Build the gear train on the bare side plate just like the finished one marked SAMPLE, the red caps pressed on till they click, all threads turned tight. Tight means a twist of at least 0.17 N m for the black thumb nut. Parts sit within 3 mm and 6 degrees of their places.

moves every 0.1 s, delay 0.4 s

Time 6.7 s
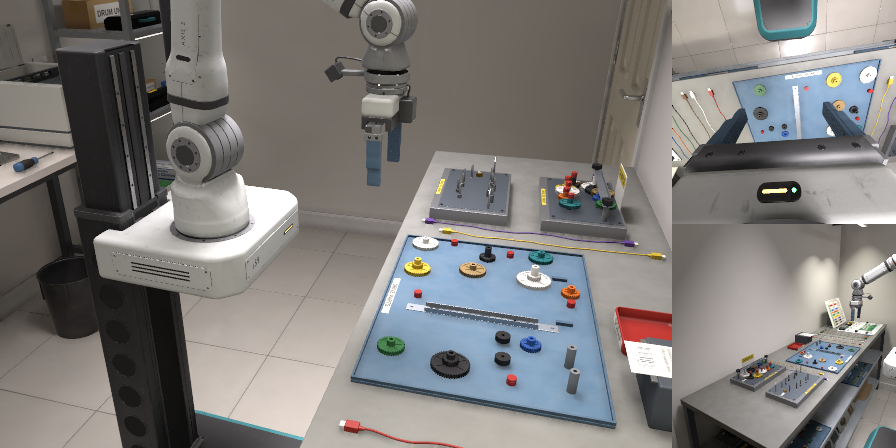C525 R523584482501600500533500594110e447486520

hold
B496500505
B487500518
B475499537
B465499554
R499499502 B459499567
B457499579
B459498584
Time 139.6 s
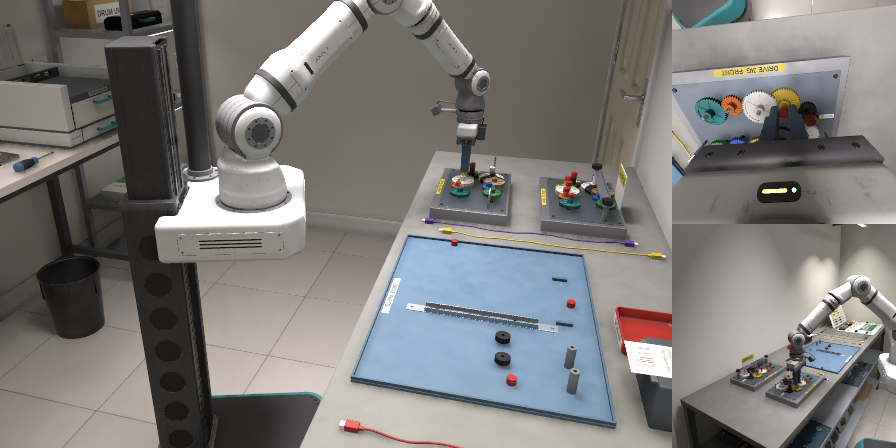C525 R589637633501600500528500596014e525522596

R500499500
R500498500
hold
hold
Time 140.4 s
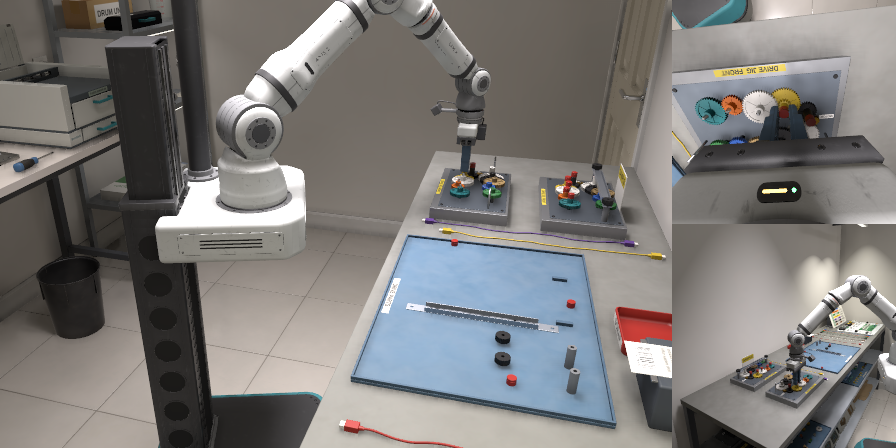C525 R589637633500600500528500596014e525522596

hold
hold
R500491498
R500482494
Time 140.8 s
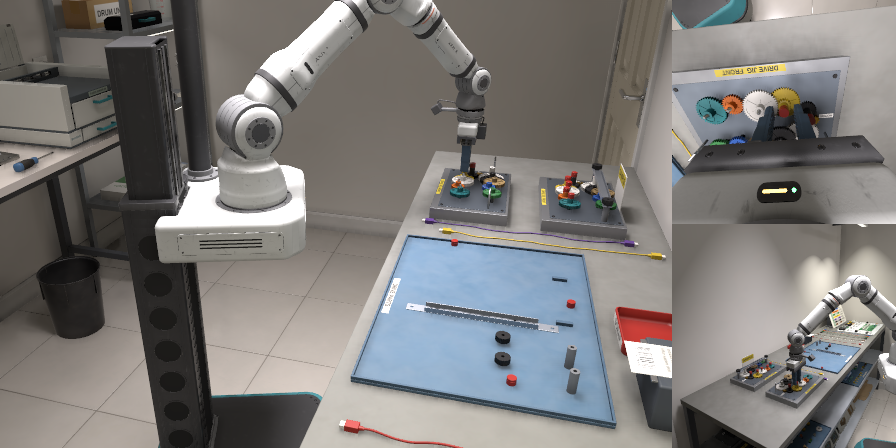C525 R589637633500600500528500596028e525522595

R502479480
R504483465
R507491453
R508497447
R508500445
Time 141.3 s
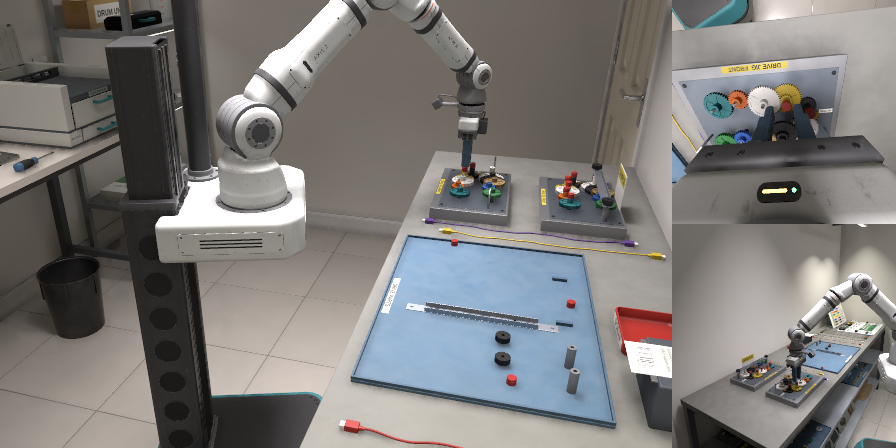C525 R590631629500600500528500596028e523519592

R508499445
R507500445
R508500445
R508500445
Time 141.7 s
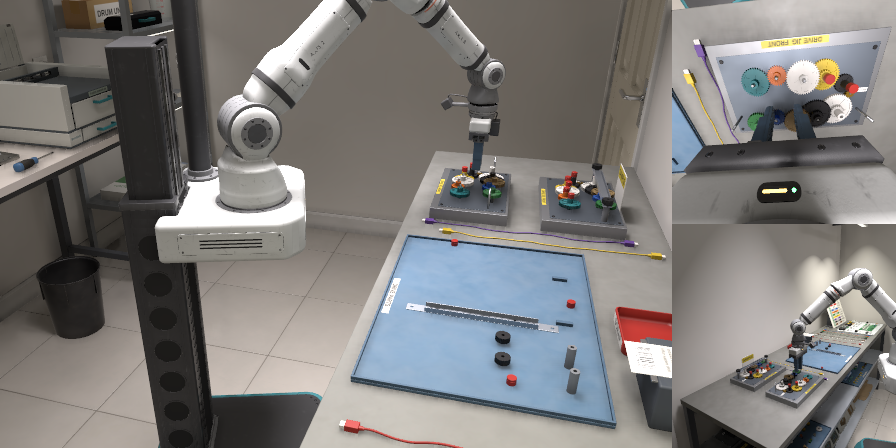C525 R593628607500600500528500596028e523514581

R508499445
R508499445500500500500
R508500445
R508501445
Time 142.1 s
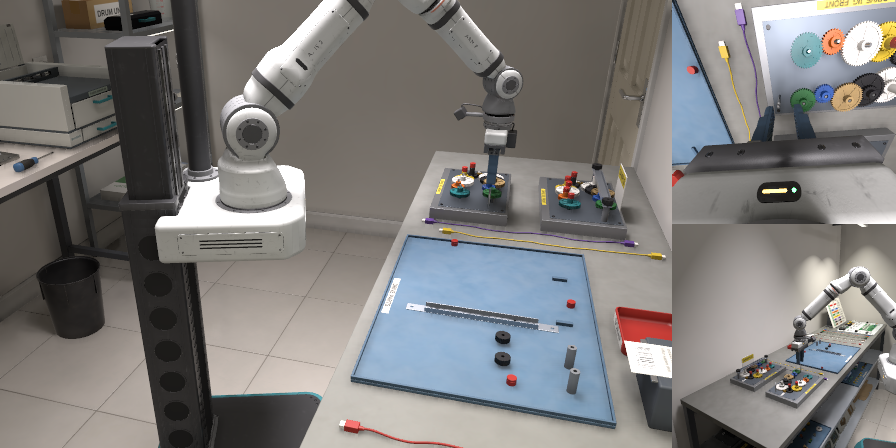C525 R597628582500600500528500596028e525512569

R508500445
R508499445
R508500445
R508500446
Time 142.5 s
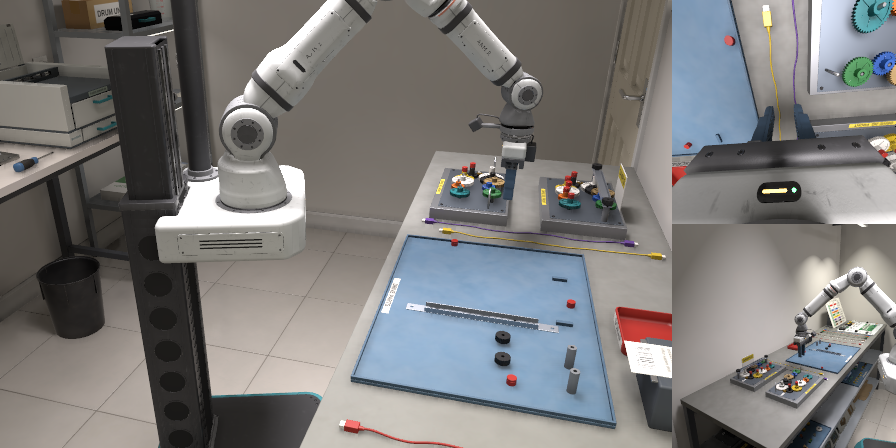C525 R600628558500600501528499596028e527513557

R508500446
R508500445
R508501445
R508503445
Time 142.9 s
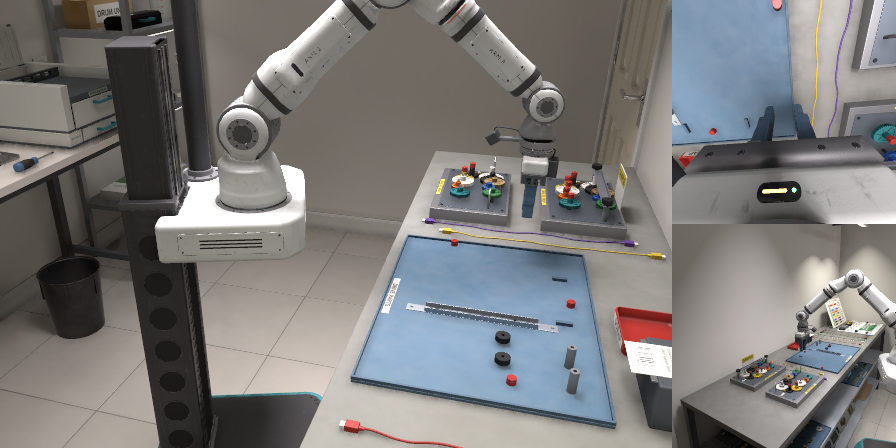C525 R604628534500600500528500596028e529516546

R508506446
R508511447
R507517451
R505523464
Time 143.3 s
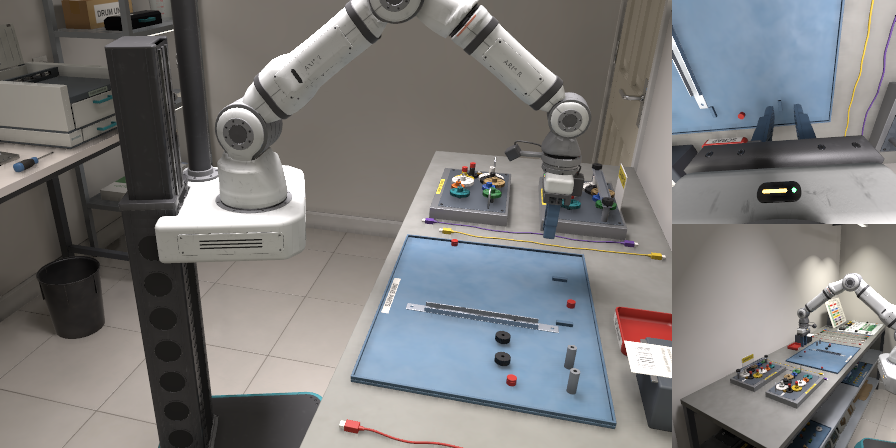C525 R608629510500600500528500596028e532522534

R503525479
R502521491
R501515497
R500507499
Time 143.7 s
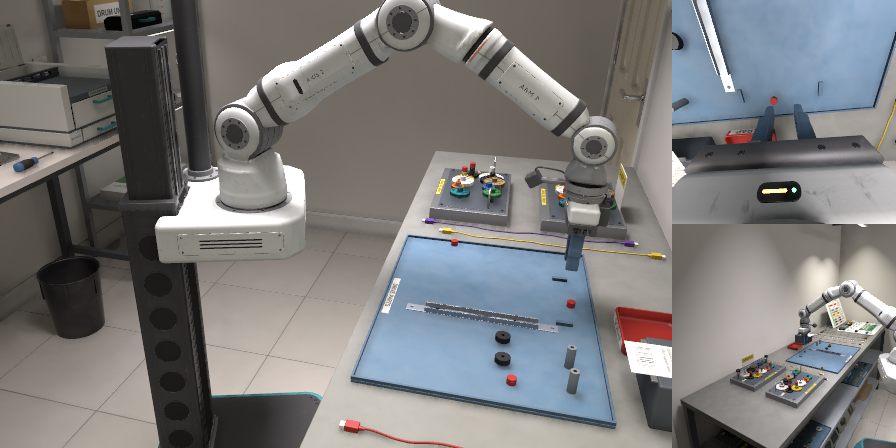C525 R611636489500600500528500596028e536533522

R499502500
hold
hold
R500506501
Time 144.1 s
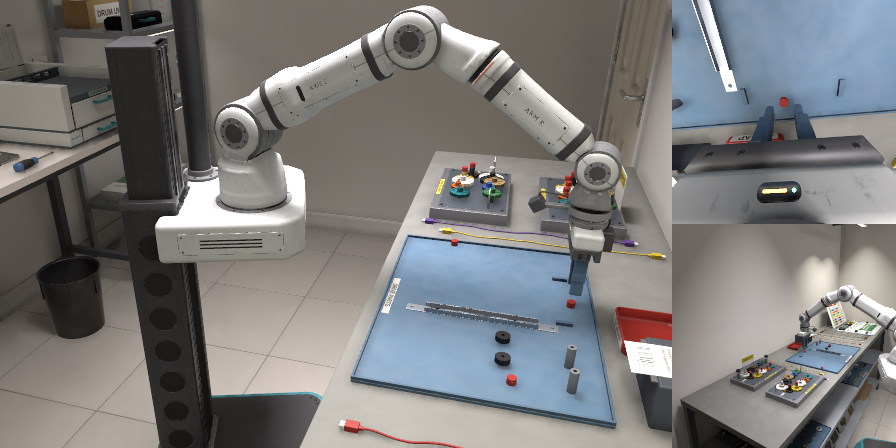C525 R611643487500600500528500596028e538537520

R500512501
R501516500
R501516500
R499512500
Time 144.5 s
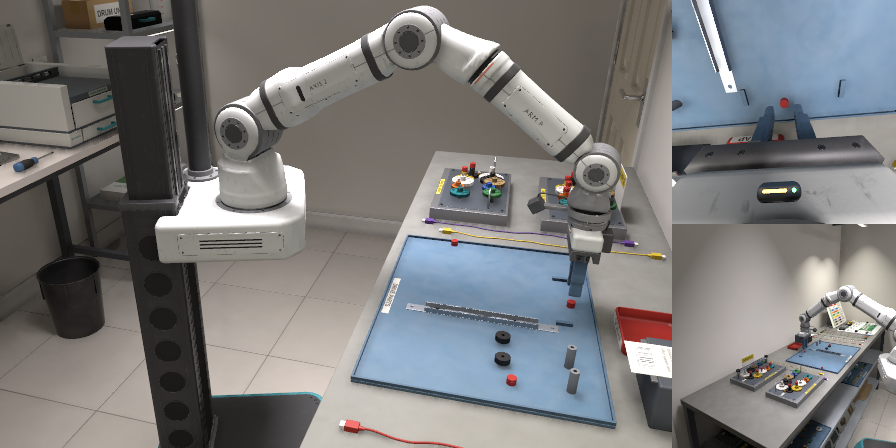C525 R611644487500600500528500596028e538538520

R499506500
hold
hold
R500500500500500500472
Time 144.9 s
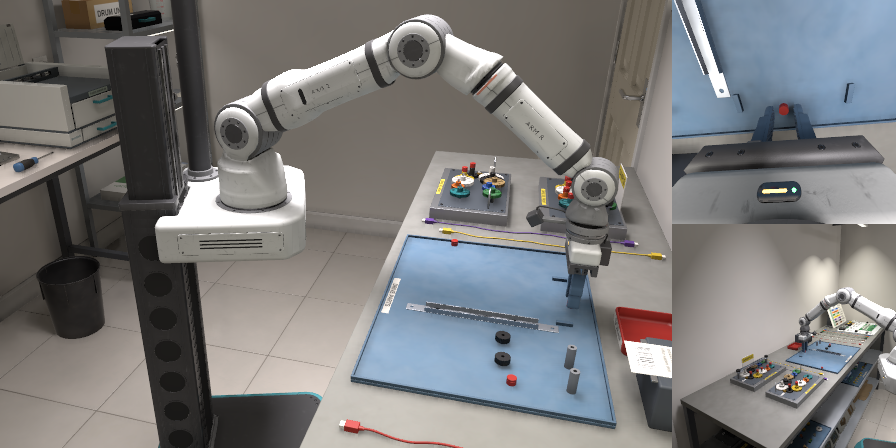C525 R611650487500600500528500596028e540541520

hold
hold
hold
hold
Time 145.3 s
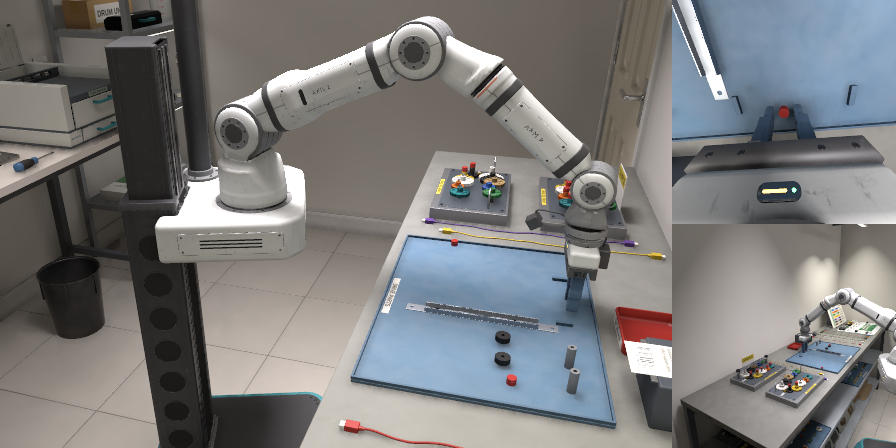C525 R611651487500600500528500596024e540542519

hold
R500488500
R500475501
R499463506
R498457512
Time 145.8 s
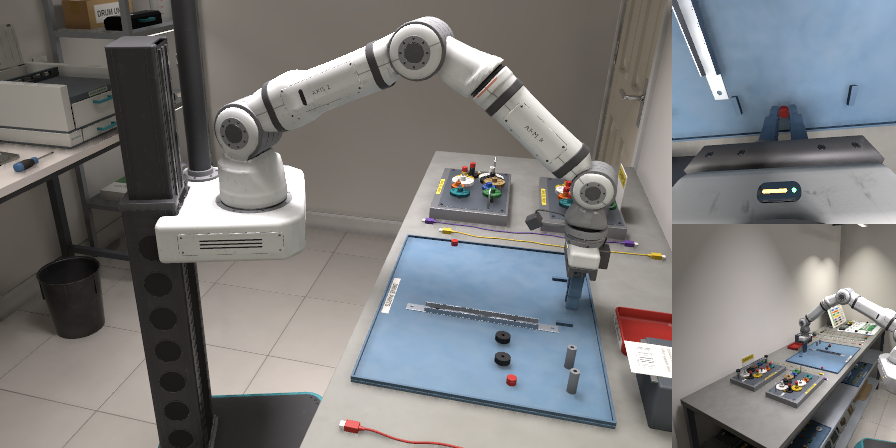C525 R611651487500600500528500596014e540542519

R495461526
R492471540
R491482549
R491490552
